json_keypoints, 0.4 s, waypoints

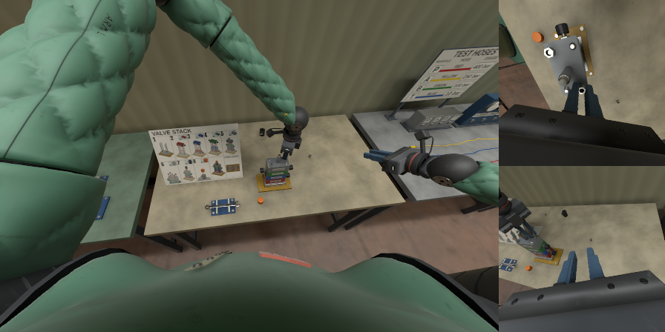R 528 -451 320, 72 39 -57, 48 -88 0, 20. L 603 -161 211, 0 0 -100, 95 -32 0, 12. Base. Head 1 55. Camera 132 -7 809, 57 1 -82, 2 -100 -1
{"right": {"points": [441.5, -498.2, 388.7, 517.9, -433.2, 319.8, 537.2, -468.4, 319.7]}, "left": {"points": [602.3, -161.1, 331.0, 617.9, -166.0, 211.0, 587.4, -155.7, 210.9]}, "base": [0.0, 0.0, 0.000], "head": [0.016, 0.962]}

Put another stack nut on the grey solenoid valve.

{"right": {"points": [441.5, -498.4, 388.6, 517.9, -433.4, 319.7, 537.2, -468.6, 319.6]}, "left": {"points": [602.3, -161.2, 329.7, 607.7, -169.7, 209.7, 597.7, -152.2, 209.7]}, "base": [0.1, 0.0, -0.001]}
